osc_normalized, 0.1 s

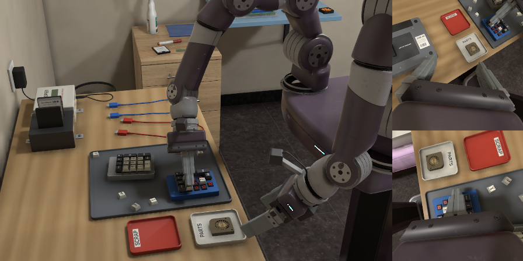R 436 -42 56, 10 59 -80, 99 -17 0, 0. L 367 219 138, 49 -47 -73, -72 -70 -3, 94. Base. Camera 716 924 791, -25 -82 -51, -95 30 0

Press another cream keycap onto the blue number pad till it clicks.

[-0.002, -0.001, -0.013, 0.000, 0.000, 0.000, 0.99, -0.003, -0.001, 0.002, 0.000, 0.000, 0.000, -1.00, 0.000, 0.000, 0.000]
